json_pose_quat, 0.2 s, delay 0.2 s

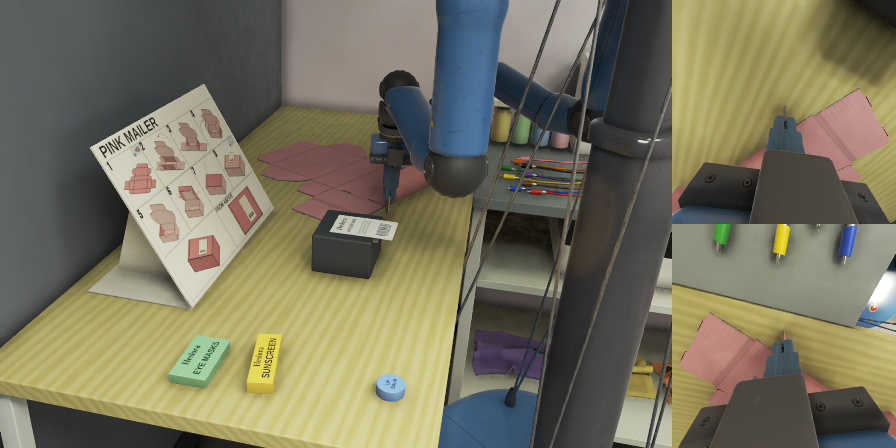R 435 -198 60, 2 0 -100, -92 40 -2, 2. L 349 107 60, 2 1 -100, 57 82 2, 2. Base. Camera -668 978 617, 73 -53 -43, -57 -82 3
{"right": {"position": [0.435, -0.198, 0.060], "rotation": [0.010, -0.548, 0.837, -0.004], "gripper": 0.002}, "left": {"position": [0.349, 0.107, 0.060], "rotation": [0.009, 0.299, 0.954, 0.006], "gripper": 0.002}, "base": [0.000, 0.000, 0.000]}

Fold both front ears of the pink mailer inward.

{"right": {"position": [0.442, -0.200, 0.059], "rotation": [0.010, -0.594, 0.804, -0.004], "gripper": 0.000}, "left": {"position": [0.354, 0.112, 0.059], "rotation": [0.009, 0.356, 0.934, 0.005], "gripper": 0.000}}
